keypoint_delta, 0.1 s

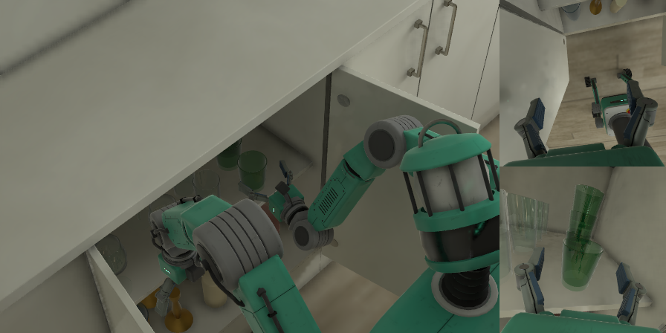R -22 1530 1320, -55 -3 83, 83 0 55, 106. L -170 1370 882, 0 100 0, 69 0 73, 116. Base. Camera 1600, -2 75 66, 100 3 0

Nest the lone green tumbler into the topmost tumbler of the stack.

R486508522499502500499504500 L500500500 B500500500
